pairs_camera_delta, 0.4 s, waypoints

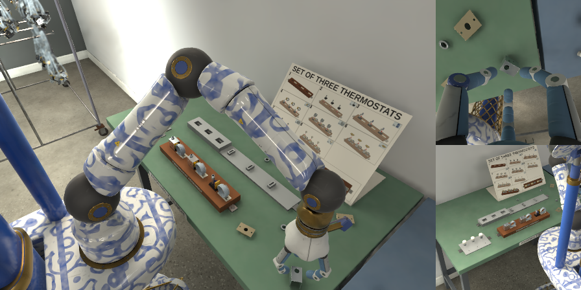R 182 271 656, 1 77 64, -20 63 -75, 43, tips 0 -30 146, 26 15 146, -26 15 147. Base. Camera 1559, -2 -76 -65

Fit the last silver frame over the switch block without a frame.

position x=+6 y=+15 z=+3 rotation rx=-0.1 ry=+1.0 rz=+0.0 grip=-1 thumb thumb_x=+0 thumb_y=+0 thumb_z=+0 index index_x=+0 index_y=+0 index_z=+0 middle middle_x=+0 middle_y=+0 middle_z=+0 | base forward=+0 left=+0 turn_left=+0.0
